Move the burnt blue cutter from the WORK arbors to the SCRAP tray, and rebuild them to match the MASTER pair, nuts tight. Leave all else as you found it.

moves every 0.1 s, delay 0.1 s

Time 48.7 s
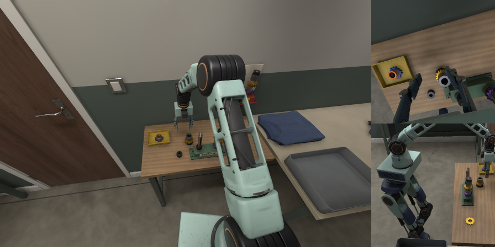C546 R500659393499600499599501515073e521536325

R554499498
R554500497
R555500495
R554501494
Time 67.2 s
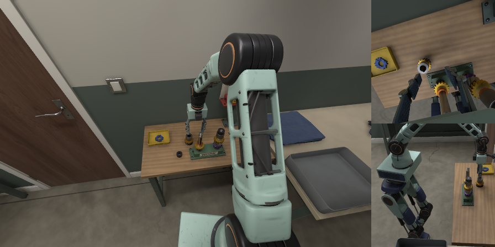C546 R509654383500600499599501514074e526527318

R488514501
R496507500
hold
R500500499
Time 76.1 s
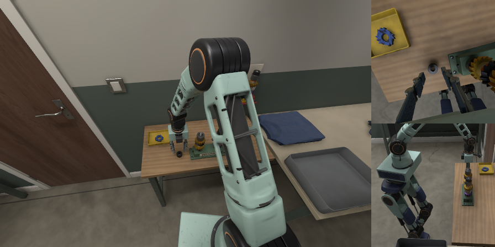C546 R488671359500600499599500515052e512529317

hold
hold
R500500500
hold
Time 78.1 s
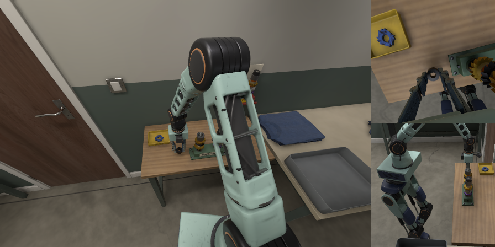C546 R488666359499600500599501516035e513527315

R504466501499470499500
R505466501500457500500
R509467501500449500500
R512468501499446499500
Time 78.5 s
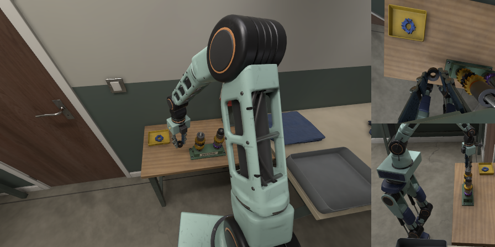C546 R489651360500600500578500562035e521518308

R514469502499445499500
R516471502499447500500
R519472502500446500500
R521473503500446500500
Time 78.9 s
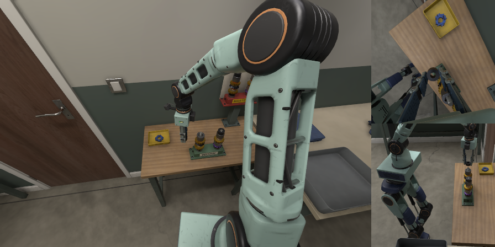C546 R497636361500600500498500600035e535512302

R523475503500446499500
R526478503499445499500
R529483503499445499500
R531489504499446500500
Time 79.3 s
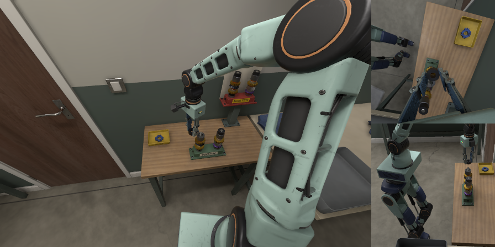C546 R506627362501600500433501575035e542510298

R527497504500452500500
R518507502500465500500e520506503
R509510501500478499500
hold
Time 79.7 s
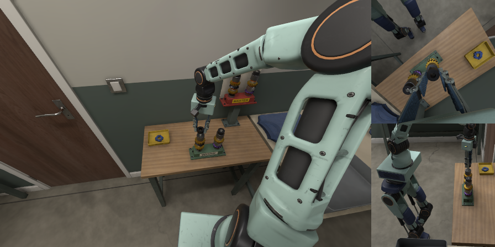C546 R516627363500600500402500522035e552511296

hold
hold
R500501500500500500500
R501502499
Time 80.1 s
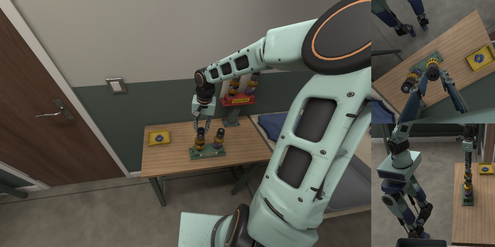C546 R516628363501600500402501518035e553512297

R501503499
R500504499
R499505500
R500505500
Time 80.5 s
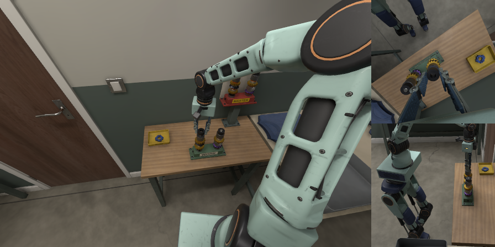C546 R517630363501600500402501518035e553513298

R500505500
R500505500
R500505500
R500506500
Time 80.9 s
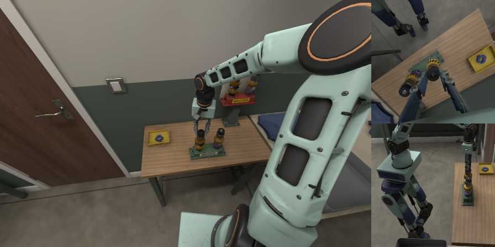C546 R517632363501600500402501518035e553513299

R500504500
R500500500
hold
hold
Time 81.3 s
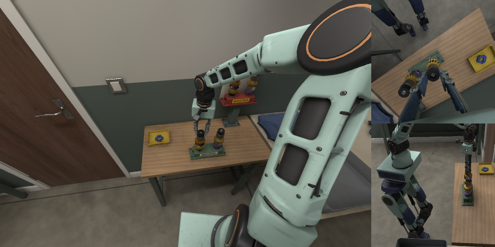C546 R517633363501600500402501518034e553514299

hold
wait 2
R500500500500524500500
R500500501501549501500
R500500501501558501500
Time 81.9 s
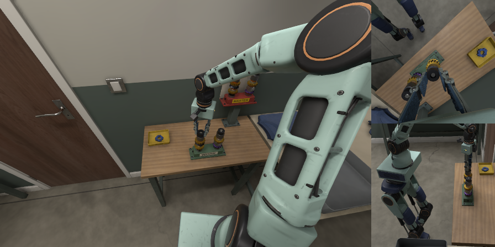C546 R517633363501600500414500551034e550512299

R500500500501558500500
R500500500501559500500
R500500500501559500500
R500500500501558501500
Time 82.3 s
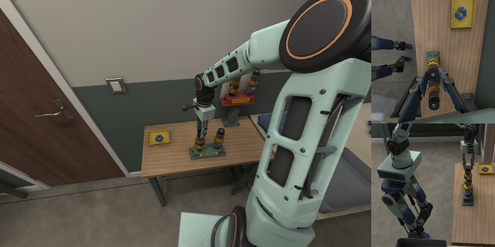C546 R517633363501600500473500596034e545511298

R500500500501559501500
R500500500500558500500
R500500499500559500500
R500499499500558500500
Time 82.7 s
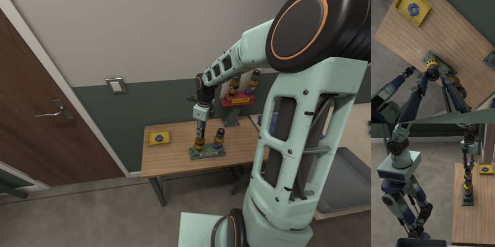C546 R517633363500600499557500582034e539510297

R500499499500559500500
R500499499500559500500
R500499499500559501500
R500499499500558501500
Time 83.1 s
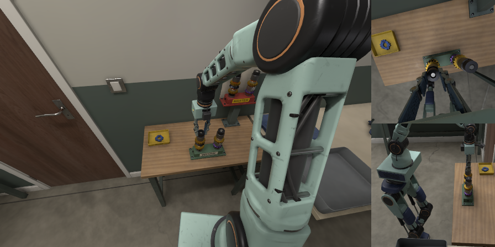C546 R517633363500600500600500509034e534509295

R500499499500558501500
R500499499500559501500
R500499499501558501500
R499499499501559500500
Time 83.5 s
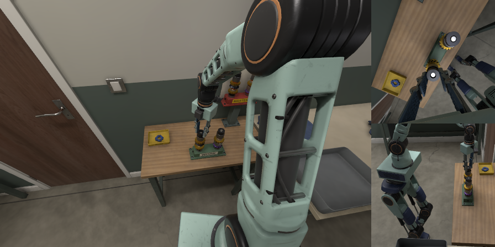C546 R517633363499600500571500429034e529509294

R499499500500559500500
R499499500500559501500
R499499500501558501500
R499499500500558500500
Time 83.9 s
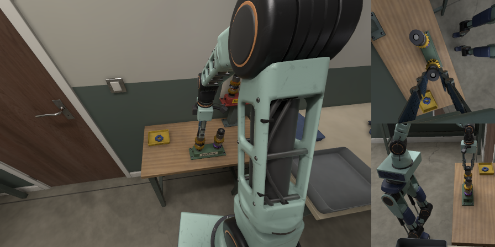C546 R517633363500600501480501402034e523508293

R499499500500559500500
R499499500501559500500
R499499500501555501500
R499499500500535501500
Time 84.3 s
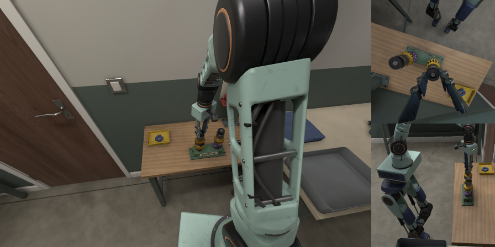C546 R517633363500600501418501443034e518509293

R499499500500512500500
hold
hold
R500500500500475500512
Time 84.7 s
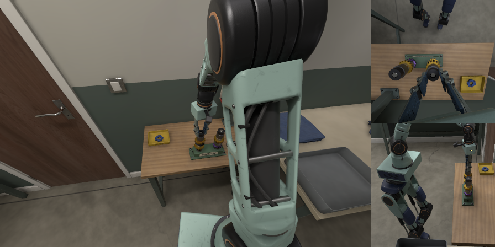C546 R517633363501600501408501461034e516509293

R500500500500451500500
R500500499500441500500
R500500500500441500500
R500500500500441499500
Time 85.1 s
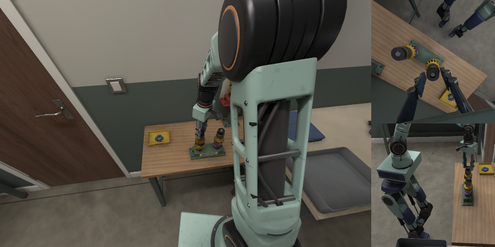C546 R517633363500600501453501412046e520509293

R500500500500442499500
R500500500499442500500
R501500500499441500500
R501500500500441500500
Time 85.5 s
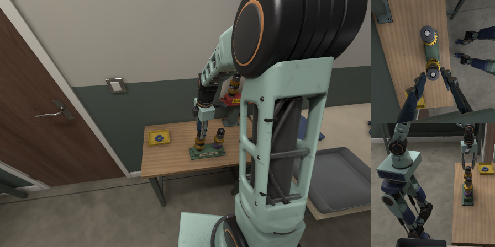C546 R517633363499600500538500408046e525508294

R500500500500442500500
R500500500500442499500
R500500500500441499500
R500500499500441500500e515501503
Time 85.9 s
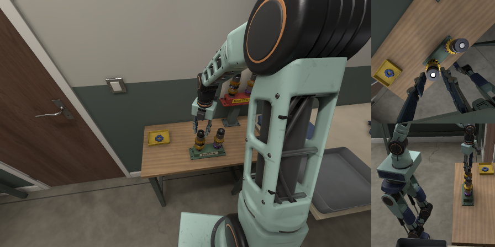C546 R517633363500600500595500470046e530509295

R500500500499441500500
R500500500499441499500
R499500500500441499500
R500500500500442500500
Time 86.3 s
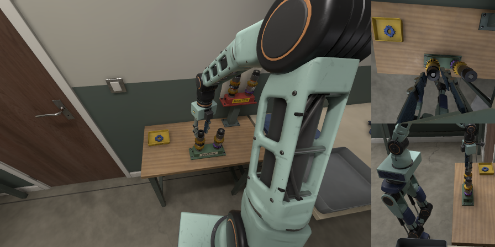C546 R517633363500600499584500555046e535509296

R501500500500442500500
R500501501500442500500
R499501500499442500500
R500500500499442499500
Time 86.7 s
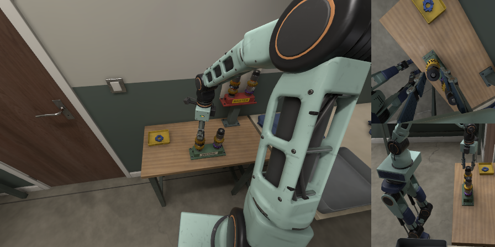C546 R517633363500600500512500599046e541510297

R500500501500441499500
R500500500500441500500
R500500500500441500500
R500500500500441500500e520507504
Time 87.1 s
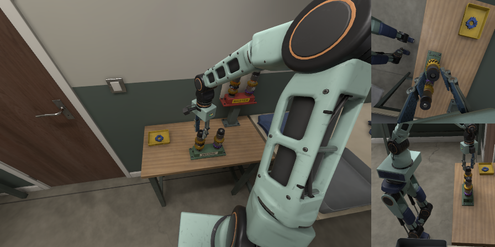C546 R516633363501600500424500565046e548512298

R500501500499450500460
R501500500500490500460
R500500500500533500460
R499499500500555500461
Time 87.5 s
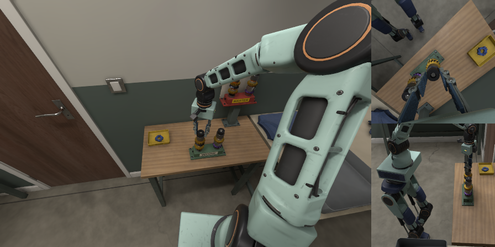C546 R516633363500600500409500541035e552513299

R499500499500560500500
R499500499501560500500
R499500499501559500500
R499500499500558501500
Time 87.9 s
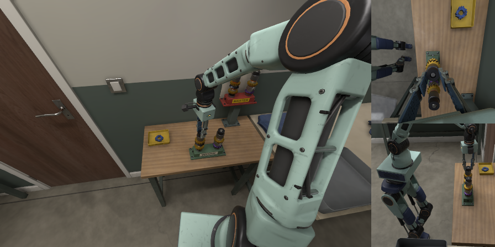C546 R517633363501600500473501596034e545511298

R499500500501559501500
R499500500501559500500
R499499500500558500500
R499499500500558500500
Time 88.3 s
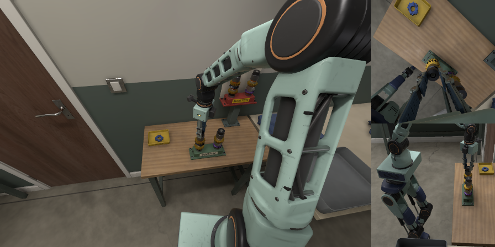C546 R517633363500600499565501576034e538510297

R499499500501559500500
R499499500501559501500
R500499500501559501500
R500499500500558501500
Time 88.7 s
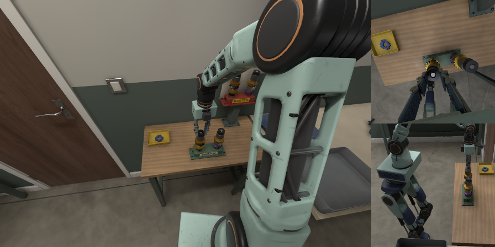C546 R517633363500600500600500498034e532509295

R500499500500559501500
R500499500500559501500
R500499500501558500500
R500499500501558500500
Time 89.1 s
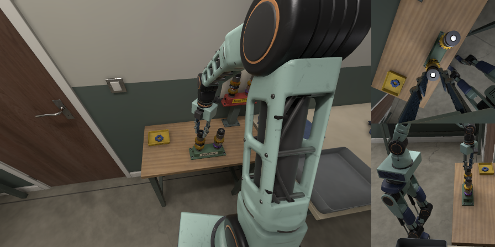C546 R517634363500600500563500422034e527509295

R500499500501559501500
R500499500501559501500
R500499500501559500500
R500499500500558500500
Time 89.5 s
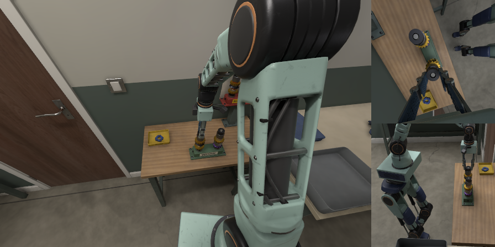C546 R517634363499600500490500400034e524509294

R500499500500558500500
R500499500500560500500
R500499500500556500500
R500499499500534500500
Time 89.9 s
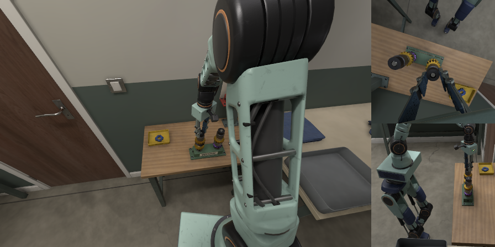C546 R517634363500600500413500451034e517509293

hold
R500499499500502500500
hold
hold
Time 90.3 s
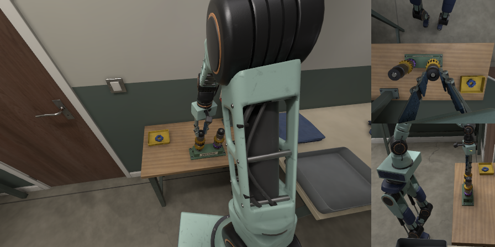C546 R517634363500600501408500461034e516509293

R500499499500475500512
R500499499500451500500
R500499500500442500500
R500500500500441499500
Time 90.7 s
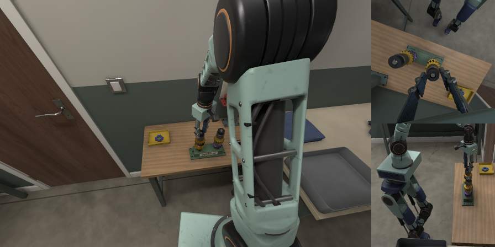C546 R517633363500600500444500417046e520509293

R500500500500442499500
R500500500500441500500
R500500500500441500500
R500500500500441500500
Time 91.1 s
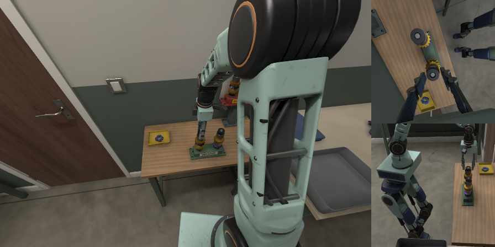C546 R517633363500600500517501401046e524509294

R500500500500441500500
R501500500500441499500
R501500500500441499500
R500500500499441500500e515502504
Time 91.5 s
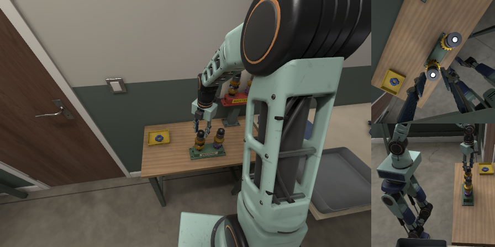C546 R517633363500600500587500450046e528508294

R500501500499441500500
R500501500500442499500
R499500500500441499500
R500499500499442500500
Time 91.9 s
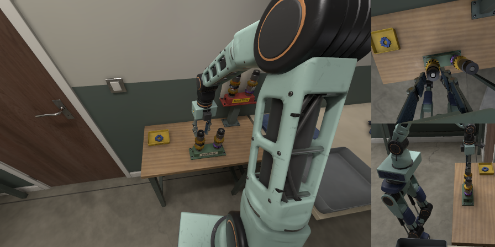C546 R517633363500600500594500535046e534509296

R500500500499442500500
R500500500500441500500
R500500500500442500500
R500500500500442500500
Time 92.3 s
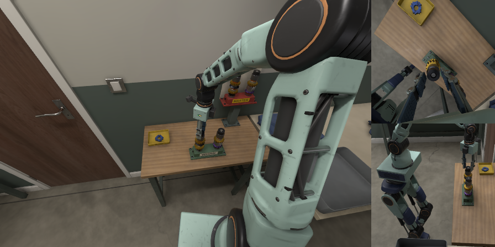C546 R517633363500600499533500594046e539510297

R500501501500441499500
R500501500500441499500
R500500500499442500500e518505504
R500500500499442500500
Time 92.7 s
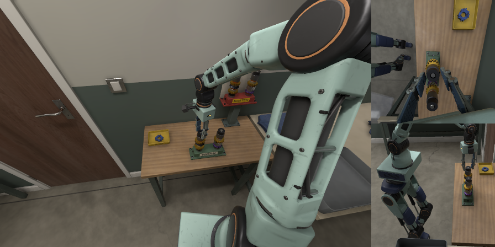C546 R517633363501600500449501586046e545511298

R500500501500441500500
R499500500500450500460
R500500500500490500460
R500501500500533500460
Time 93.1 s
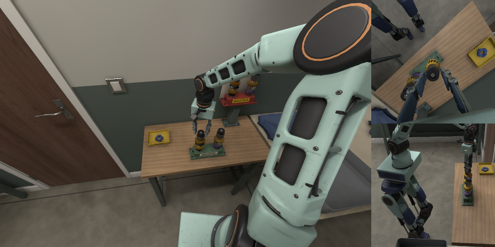C546 R516633363500600500404500529043e552513300

R499500500501555500461
R499500500501559500500
R499500500500559501500
R499500500501559501500
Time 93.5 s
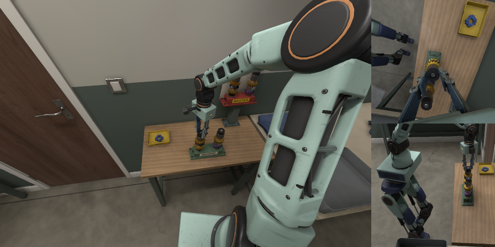C546 R517633363501600500452501588035e546512298

R499500499501559500500
R499500500501559500500
R499499500501560501500
R500499500501558501500
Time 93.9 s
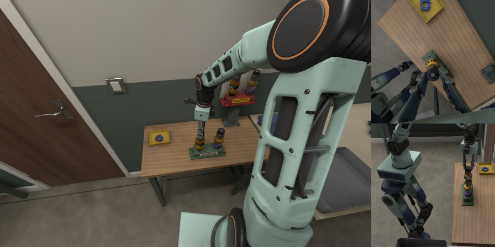C546 R517634363500600499537501593035e540510297

R500499500501559500500
R499499500500559500500
R499499500500559500500
R500499500500558500500
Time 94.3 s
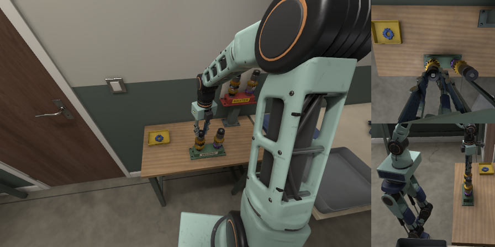C546 R517634363500600499595500531035e535509296

R500499500500560500500
R500499500501559500500
R500499500501559501500
R500499500501558501500
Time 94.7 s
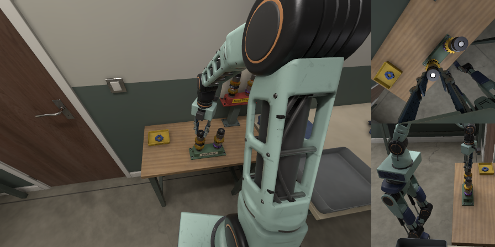C546 R517634363500600500585500447035e529509295

R500499500500559501500
R500499500501559501500
R500499500501558500500
R500499500501558500500
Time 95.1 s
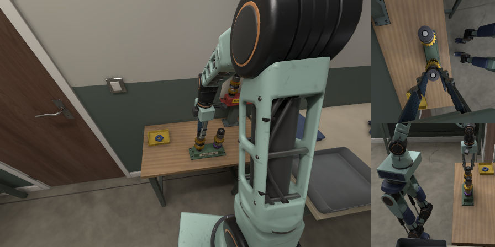C546 R517634363499600500513500401035e525509294

R500499500501559500500
R500499500500559500500
R500499500500558500500
R500499500500554500500
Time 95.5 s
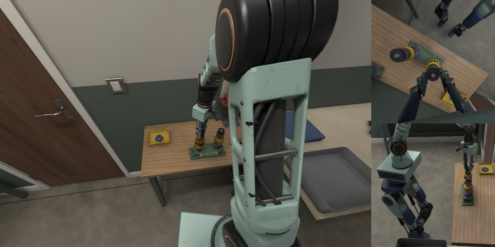C546 R517634363500600500432500427035e519509294

R500499500500535500500
hold
R500499500500502500500
hold
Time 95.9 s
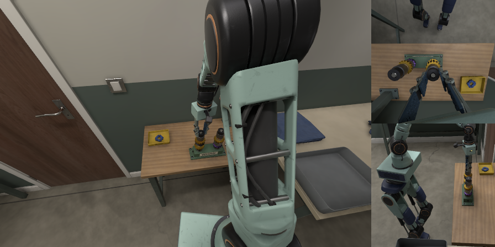C546 R517634363500600500408500461035e516510293

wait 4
R499498500
hold
hold
R500498500500476500511
R500498500500451500500
R500499499500442500500
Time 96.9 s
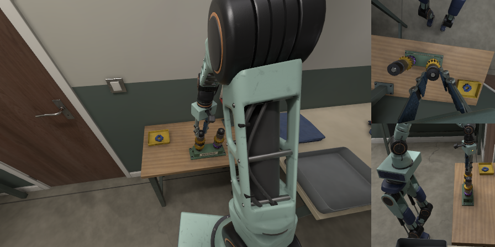C546 R517633363500600500427500431046e518509293

R500500499500442500500
R500500499500441500500
R500501500500441500500
R500501500500442499500
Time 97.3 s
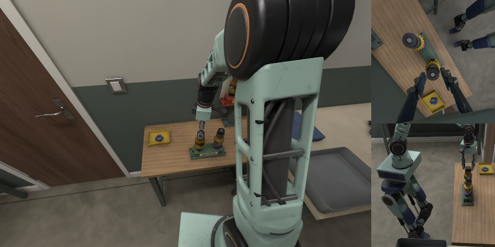C546 R517633363499600500494500400046e522509294

R500500500500441499500e515499503
R500500500500441500500
R501500500500441500500
R500500500499442500500
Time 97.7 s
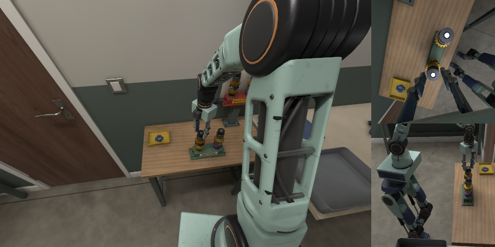C546 R517634363499600500574501433046e528509295

R500500500499442500500
R501500500500441500500
R500500500500442500500
R500500500500441499500
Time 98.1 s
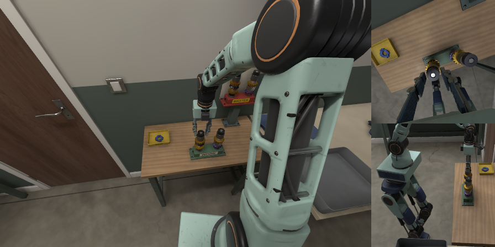C546 R517634363499600499599501513046e533509296

R500500500500441499500
R500500500500441500500
R500500500499442500500
R500501500500441499500
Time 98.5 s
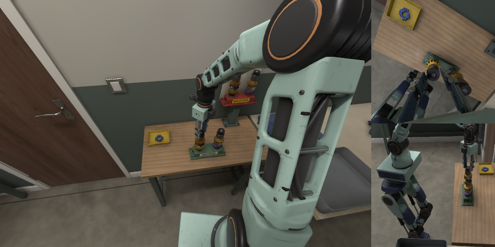C546 R517634363500600499553500585046e538510297

R499501500500442499500
R499500500500441500500
R500500501499441500500
R501500500499441500500
